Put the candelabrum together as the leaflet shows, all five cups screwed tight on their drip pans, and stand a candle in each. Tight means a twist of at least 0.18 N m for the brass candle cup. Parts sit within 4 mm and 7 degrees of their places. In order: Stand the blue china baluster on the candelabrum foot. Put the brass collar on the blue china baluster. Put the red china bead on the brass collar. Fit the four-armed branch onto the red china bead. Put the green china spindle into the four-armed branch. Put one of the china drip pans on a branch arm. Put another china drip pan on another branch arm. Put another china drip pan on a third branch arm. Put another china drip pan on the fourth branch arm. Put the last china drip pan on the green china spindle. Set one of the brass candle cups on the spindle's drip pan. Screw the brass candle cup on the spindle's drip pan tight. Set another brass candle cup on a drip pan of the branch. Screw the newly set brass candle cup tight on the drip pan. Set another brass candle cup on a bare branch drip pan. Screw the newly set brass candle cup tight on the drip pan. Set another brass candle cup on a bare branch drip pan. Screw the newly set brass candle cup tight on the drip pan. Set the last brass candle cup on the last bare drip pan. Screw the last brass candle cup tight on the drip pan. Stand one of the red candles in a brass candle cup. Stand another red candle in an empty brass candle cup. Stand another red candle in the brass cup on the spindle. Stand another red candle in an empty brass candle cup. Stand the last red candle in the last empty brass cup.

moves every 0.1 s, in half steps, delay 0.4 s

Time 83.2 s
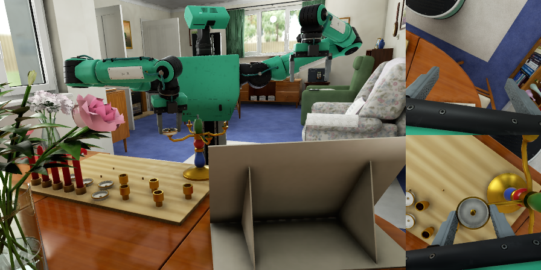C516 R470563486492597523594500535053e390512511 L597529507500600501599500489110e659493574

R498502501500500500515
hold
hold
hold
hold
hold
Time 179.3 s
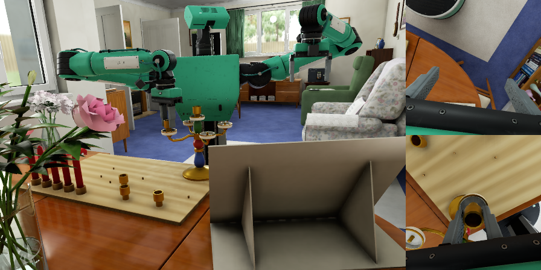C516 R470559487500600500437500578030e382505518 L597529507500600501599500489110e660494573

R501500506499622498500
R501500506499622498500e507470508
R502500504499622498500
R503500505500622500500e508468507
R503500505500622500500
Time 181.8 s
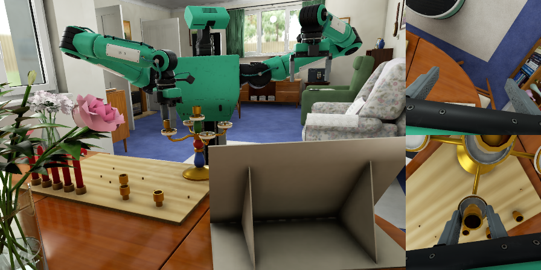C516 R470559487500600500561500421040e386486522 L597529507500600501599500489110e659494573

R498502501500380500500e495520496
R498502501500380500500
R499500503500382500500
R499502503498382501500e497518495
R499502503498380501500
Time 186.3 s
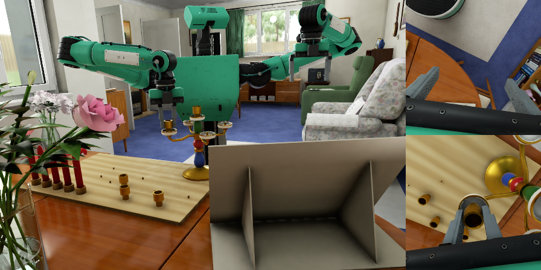C516 R470560487499600500598501521029e384494520 L597529507500600501599500489110e660494573

R502500504500542500500
R502500504500544500500e505482504
R502500504500544500500
R502500504500542500500
R502500504500542500500
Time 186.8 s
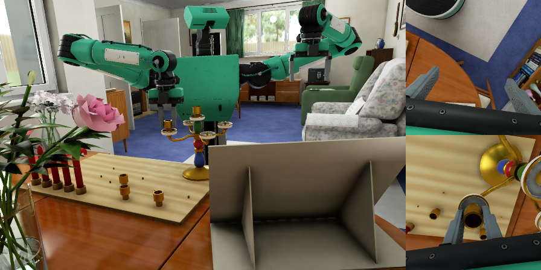C516 R470560487499600500599501488029e384492521 L597528507500600501599500489110e659494573

R504500503500542500500
R504500503500542500500e508484502
R502500504500542500500
R502500504500542500500
R502500504500542500500
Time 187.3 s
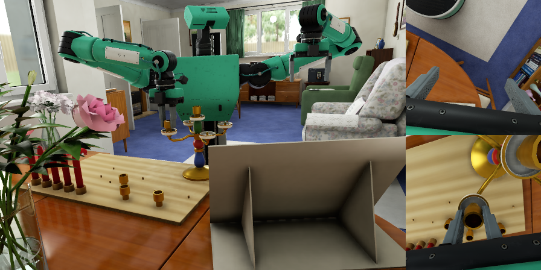C516 R470560487499600500586501449029e385489522 L597529507500600501599500489110e660494573

R502500504500542500500e509482504
R499502503500500500500
hold
hold
hold
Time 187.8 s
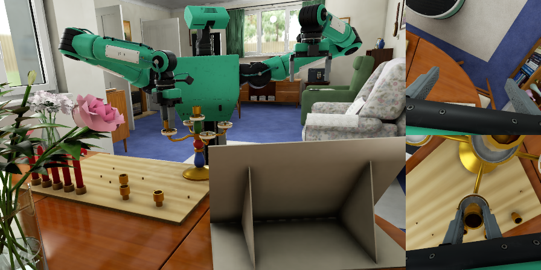C516 R470560487499600500563501422029e386487522 L597529507500600501599500489110e660494573

hold
R499500503500504500500
R499500503500520500500
R499500503500534500500
R499500503500528500500
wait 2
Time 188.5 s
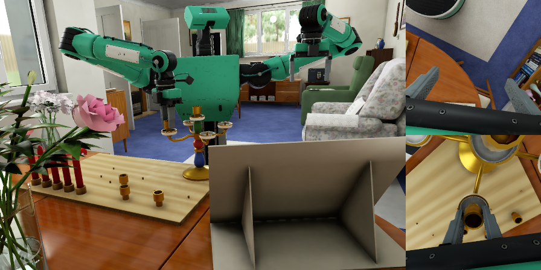C516 R470560487499600500564501423029e386486523 L597529507500600501599500489110e659494573

R499500503500502500517
hold
hold
hold
hold
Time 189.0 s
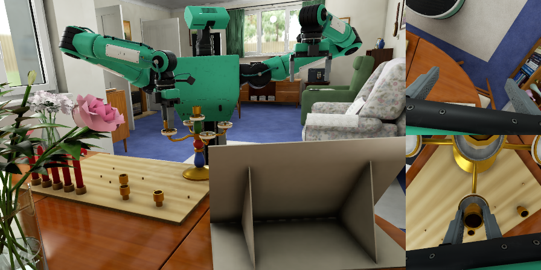C516 R470560487499600500552501415029e386485523 L597529507500600501599500489110e659494573

hold
R497480499499498498500
R497454495499492498500
R496438480500476500500
R496440463498458501500
R496474446500440500500
R493514436500428500500e514530472
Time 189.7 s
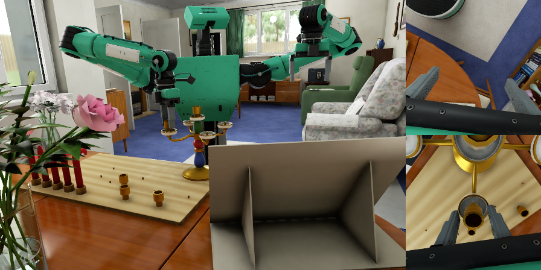C516 R470559487499600500552501414046e386485523 L597529507500600501599500489110e659494573

R492548431500424500500e516542466
R493564433498424501500e518546465
R494570435498426501500
R494570435499426498500
R493572433499424498500
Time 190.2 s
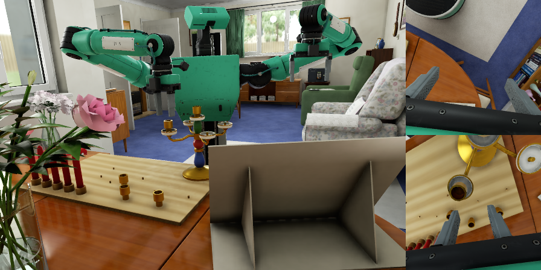C516 R469549476500600500583500444046e388487521 L597529508500600501599500489110e659494573

R492572434498426501500e527550470
R493570433498426501500e532544471
R494570435498426501500e533544473
R494572438497428499500
R494570442497432499500
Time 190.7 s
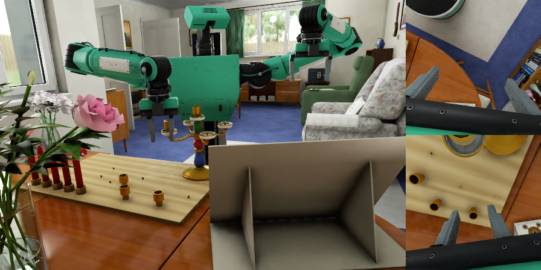C516 R468566457501600501600499509046e392502512 L597529507500600501599500489110e659494573

R493562458498450501500
R497548477498472501500
R498526492498488501500
hold
hold
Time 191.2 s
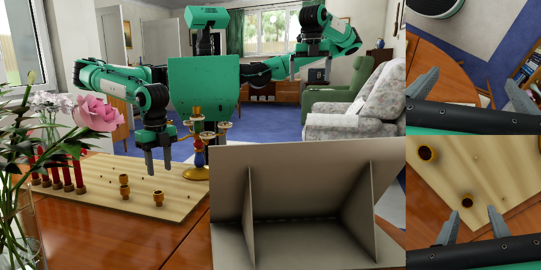C516 R467584440500600501573499568046e400515505 L597529507500600501599500489110e660494574

R497524504499500498500
R494548506e496516502
R492556507
R494546506
R497528504
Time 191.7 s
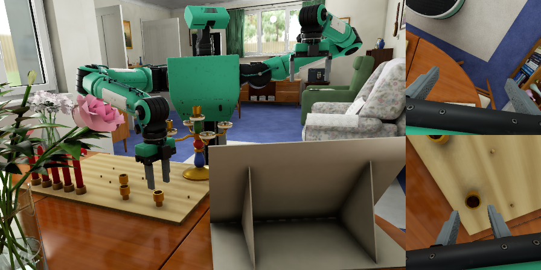C516 R466591437500600500564500577046e403519503 L597529508500600501599500489110e660494574

R499512503
hold
hold
R496500502499498498471
hold
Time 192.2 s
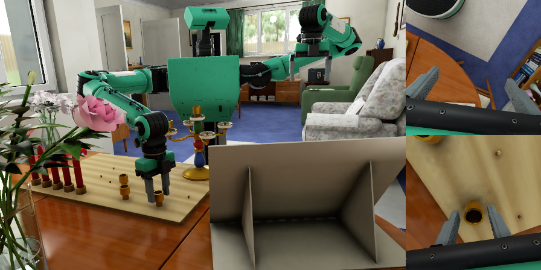C516 R465602438500600500564500577046e402525503 L597529507500600501599500489110e659494574

R499500503500500500500
hold
R501498502
R503478505498494501500
R508454511498484501500
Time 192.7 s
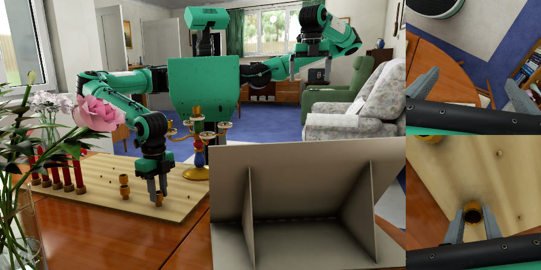C516 R465602438501600500563499578029e402525503 L597529507500600501599500489110e659494574

R525434525500462500500e501460502
R539426538500438500500e502454504
R549422544500426500500e507458501
R549424549500424500500e509464500
R548422547500426500500e512460501
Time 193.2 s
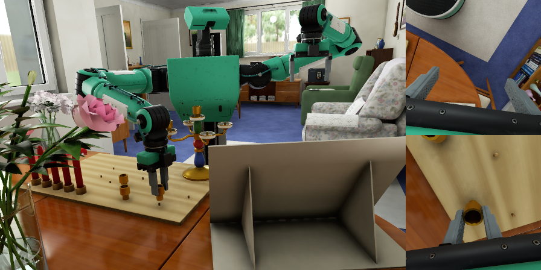C516 R467595439500600499556500583029e401522504 L597529507500600501599500489110e659494574

R548424547500424500500e516460500
R548422547502424499500e520464498
R548424547502424499500e522462499
R548424547500424500500
R548424547500424500500
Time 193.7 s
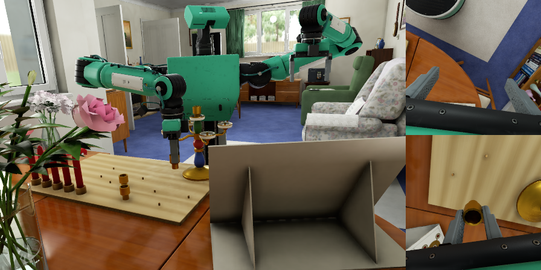C516 R478577450500600499500501600029e402512504 L597529507500600501599500489110e660493573

R549434549500424500500
R548448547500426500500e531480495
R548466547500426500500e533484494
R547484545500428500500e532494492
R535512536500444500500e525506491
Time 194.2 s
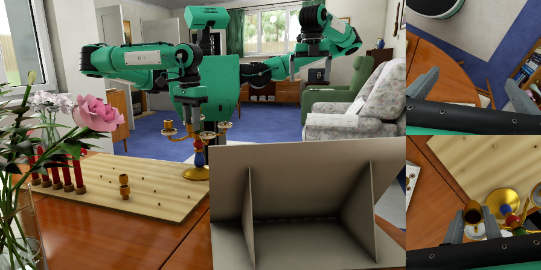C516 R491556462500600500435500576029e408503504 L597529507500600501599500489110e659494574

R521530523502466499500
R508526511502484499500
hold
hold
hold
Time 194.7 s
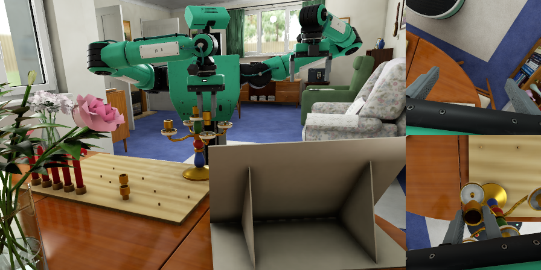C516 R504550474500600500402500520029e415501502 L597529508500600501599500489110e659493573

R497500499499500498500
R495502496
R492504493
R492504493498500501500
R493502492
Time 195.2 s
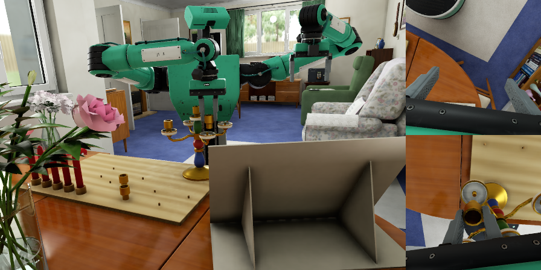C516 R505553474500600501401500516029e416503502 L597529508500600501599500489110e659493573

R494502494
R493504495497502499500
R494508497
R496508497
R498510501
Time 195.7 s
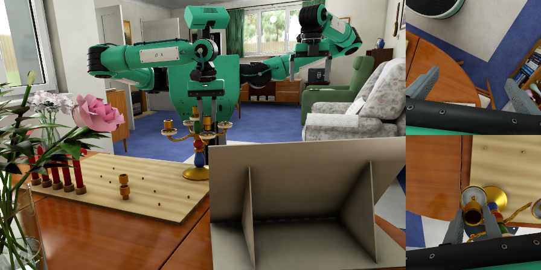C516 R504553472500600500401500516029e415503502 L597529507500600501599500489110e659493573

R499512503
R497512504
R498510501
R498510501
R498510501
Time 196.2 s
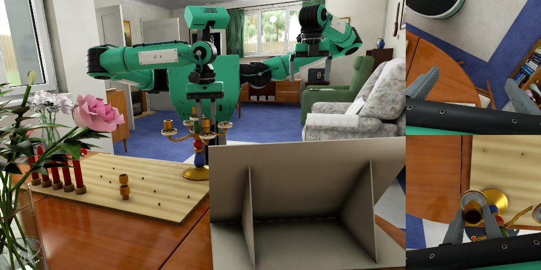C516 R503555471500600499401501516029e414504502 L597529507500600501599500489110e659493573

hold
hold
R498502501500546500500e504484503
R498502501500592500500
R496502502500612500500e505476504
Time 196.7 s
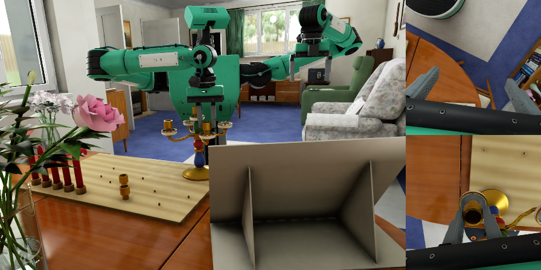C516 R503558471500600500401500516029e414506501 L597529508500600501599500489110e659493573

R496502502500612500500
R495502503500614500500e507474505
R495502503500614500500
R494502506500616500500e506474506
R494502506500616500500e504474507
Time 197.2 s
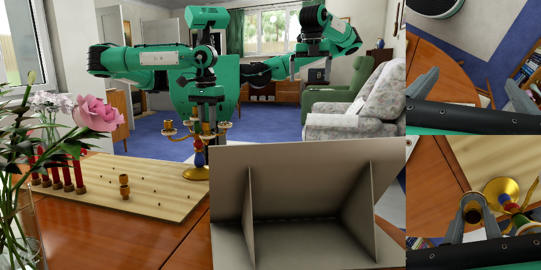C516 R503558471500600499430501571029e415503502 L597529507500600501599501489110e659493573

R495502507500614500500e508472507
R496504509502614499500e508474507
R496504509502614499500e507474508
R497504511502614499500e509470509
R497504511502616499500
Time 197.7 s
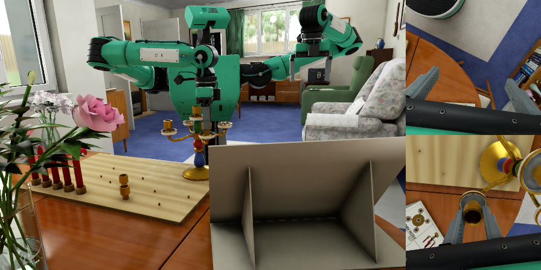C516 R503558470499600499525501597029e416497503 L597529507500600501599500489110e659493573

R498504513502616499500
R498504513502614499500e512472509
R500504513502612499500e513466511
R499504512502614499500e516466512
R499504512502614499500e516468512
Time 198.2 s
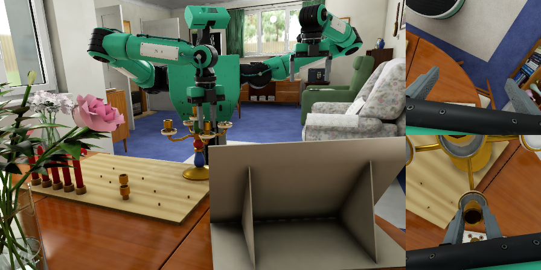C516 R503558469499600499593501537029e417490505 L597529507500600501599500489110e659493573

R497504511502614499500e515468515
R499504510502614499500e517464516
R499504510502614499500e520464516
R500504509501606497511e520466516
R500504509501568497500
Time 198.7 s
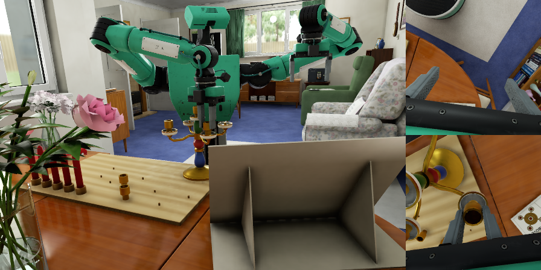C516 R503558470499600500573500431029e420482508 L597529507500600501599500489110e659494574

R498502505500526500500
R498500501
R498500501500492500500
R499502503500450500500
R497502504500406500500e483530484
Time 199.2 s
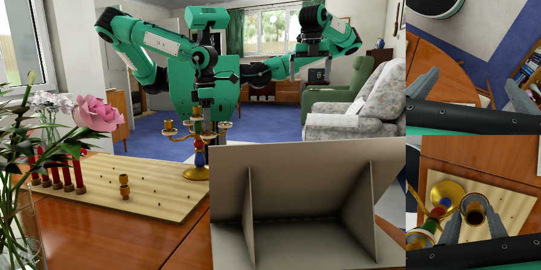C516 R503558471500600501500501400040e425474512 L597529508500600501599500489110e659493574

R496502502500384500500
R498502501500380500500e482538483
R498502501500378500500
R499502503500378500500e488534486
R497502504500380500500
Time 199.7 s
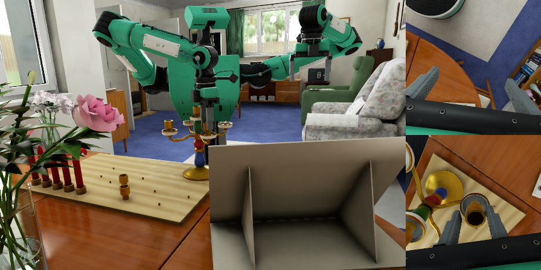C516 R503558471500600501543501410040e423477511 L597529507500600501599500489110e659493574

R497502504500380500500e492530489
R498502501500380500500
R498502501500378500500e497526490
R499502503498378501500
R499500503498378501500
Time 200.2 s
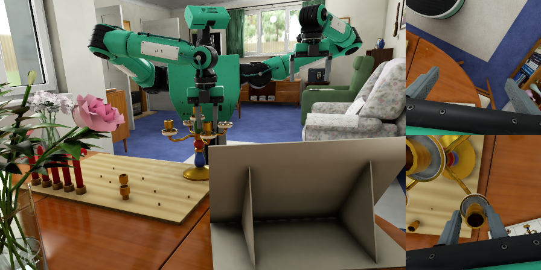C516 R503558471500600500600500498040e418487506 L597529507500600501599500489110e659493573

R497500504500380500500e496524493
R498502501500380500500
R498502501500378500500e499520494
R498502501500378500500
R498500501498380501500e495520496
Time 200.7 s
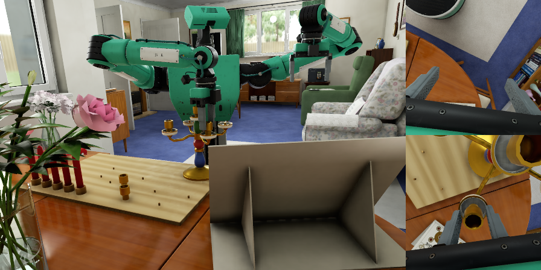C516 R503558471499600500546500589040e416495504 L597529507500600501599500489110e659493573

R499502503498380501500
R499500503500378500500e500518496
R499502503500378500500
R498500501500380500500e501512497
R497502504500380500500
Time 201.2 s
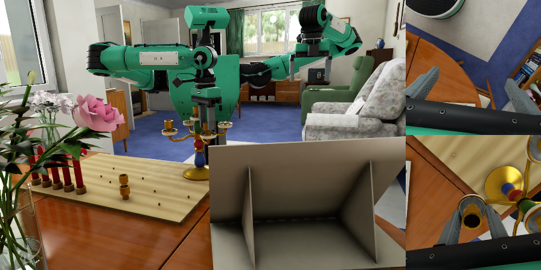C516 R503558471500600499441500581040e415502502 L597529507500600501599500489110e659493573

R499500503499378498500e501512497
R499502503499378498500
R499502503500380500500
R496502502500386500477e501514497
R498502501500428500500
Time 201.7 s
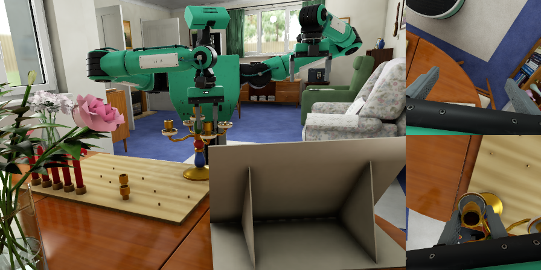C516 R503558471500600500401500484040e414507501 L597529507500600501599500489110e659493573

R499502503500472500500
hold
hold
hold
R499502503499550498500
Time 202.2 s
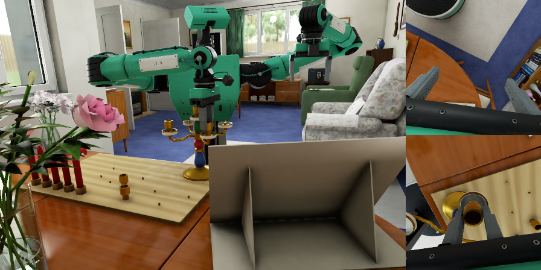C516 R503558471500600501449501414030e414511500 L597529508500600501599500489110e659493573

R499502503499598498500e497484504
R498502501500620500500
R498502501500620500500e502478504
R496502500500622500500
R496502500500622500500e500478504
R495502498500622500500
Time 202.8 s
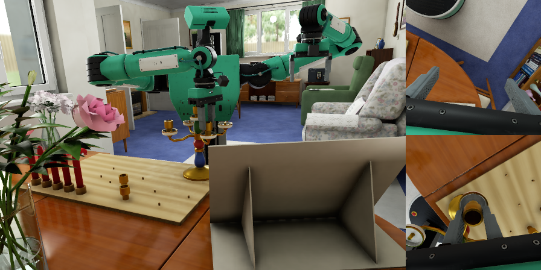C516 R503558471501600500423501436030e414510501 L597529507500600501599500489110e659493573

R493502499500622500500e503474505
R491502500500622500500
R492502502500622500500e506472506
R494502506500622500500e506472506
R494502506500622500500e506474506
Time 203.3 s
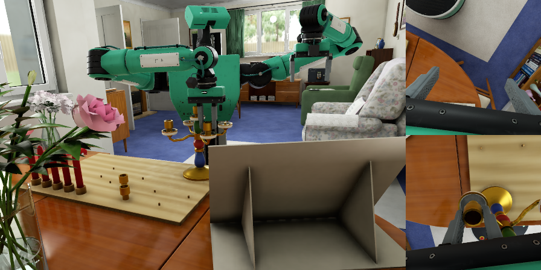C516 R504558471500600499408501539030e415505501 L597529508500600501599501489110e659493574

R495502507500622500500e506474506
R495502507502622499500e508472507
R496504509502620499500e508474507
R496504509503622501500e508474507
R497504511503622501500e509472509
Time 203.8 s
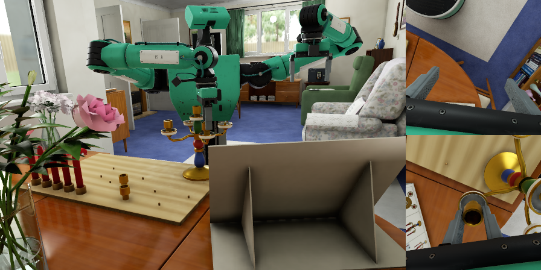C516 R503558470500600499483501599030e415499503 L597529507500600501599500489110e659493573

R497504511503620501500e509472509
R498504513502620499500e512470509
R498504513502622499500e512468509
R498504513503622501500e513468511
R498504513504620500500e516468512
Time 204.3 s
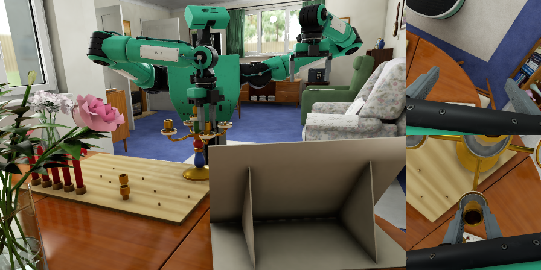C516 R503558469500600499587501549030e417492505 L597529507500600501599500489110e659493573

R497504511504622498500e517466514
R497502511502620499500e517462516
R499502510502620499500e520462516
R499502510502612499510e522464515
R499500510502572499500
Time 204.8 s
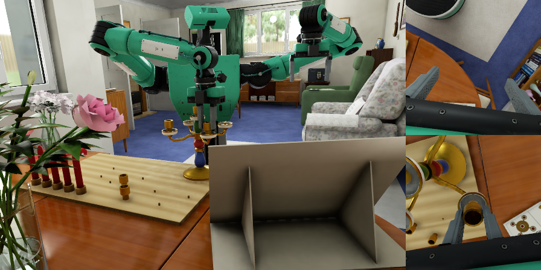C516 R503558470500600500583500444030e420483508 L597529507500600501599500489110e659493574

R498500505500528500500
hold
R498502501500492500500
R499502503500450500500
R499500503500406500500e485532485
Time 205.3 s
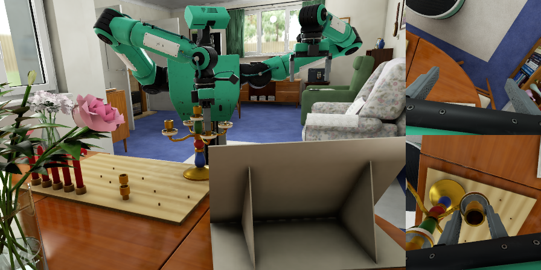C516 R503559471500600500504500400040e424474512 L597529508500600501599500489110e659493574

R496502502500384500500
R496502502500382500500e484536483
R498502501500382500500
R499500503500380500500e491530487
R496502502500380500500
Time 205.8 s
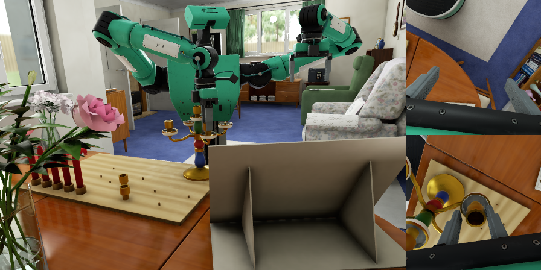C516 R503559471500600501533501406040e422478510 L597529508500600501599500489110e659493573

R496502502498380501500e493528490
R498502501498380501500
R499500503500382500500e495526491
R499500503500382500500
R498502501500380500500e496524493
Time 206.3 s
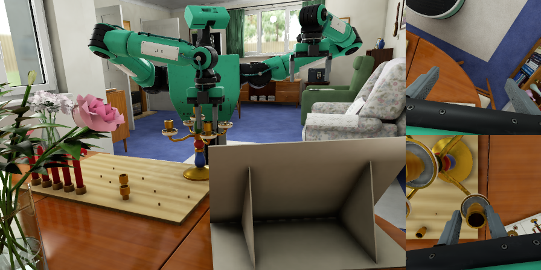C516 R503559471500600501597501474040e418488506 L597529507500600501599500489110e659493573

R498502501500380500500
R498500501500382500500e496524493
R497502504498382501500
R497502504498380501500e497520495
R499502503500380500500e500516496
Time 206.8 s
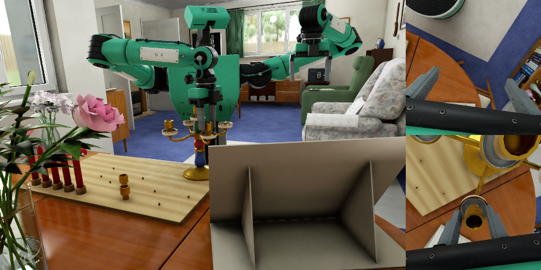C516 R503559471499600500558500581040e416495504 L597529507500600501599500489110e659493573

R500502500500380500500
R498502501500380500500e500518496
R498502501500382500500
R499500503499380498500e501512497
R499502503500380500500
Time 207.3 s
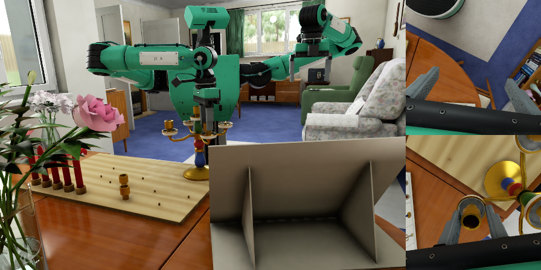C516 R503559471500600499465500594040e415502502 L597529507500600501599500489110e659493573

R499500503498380501500
R499500503499390498477e503512496
R497502504500430500500
R496502502500472500500
hold
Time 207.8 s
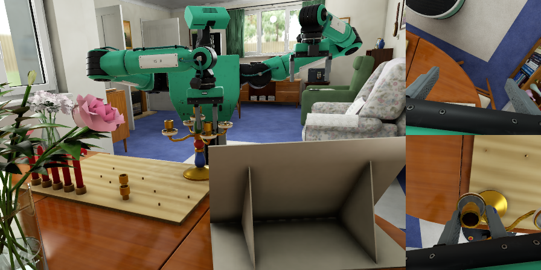C516 R503559471500600500400500501040e414507501 L597529507500600501599500489110e659493573

hold
hold
R497502504500550500500
R497502504500598500500
R496502502500620500500e502480504
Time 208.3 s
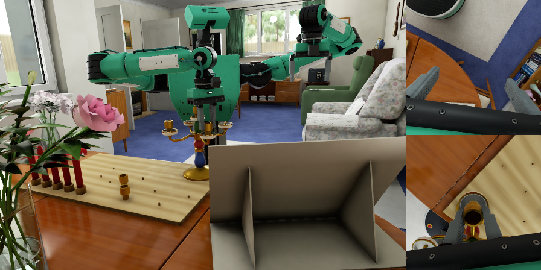C516 R503559471500600500414500450029e414509501 L597529507500600501599500489110e659493574

R496502502500622500500
R494502501500622500500e503474505
R495502503500622500500
R493502504500622500500e503474505
R494502506500622500500e503474505
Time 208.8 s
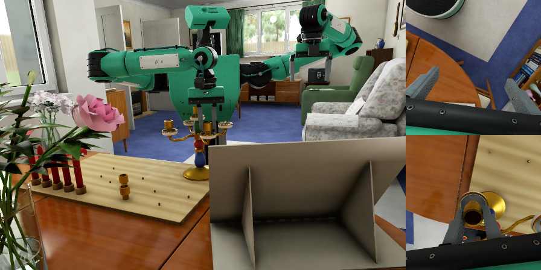C516 R503559471500600500401500513029e414507501 L597529507500600501599501489110e659493574

R494502506500622500500e506472506
R495502507500624500500e506476506
R496502509500624500500e506476506
R496504509502622499500e507476505
R496504509502620499500e508472507
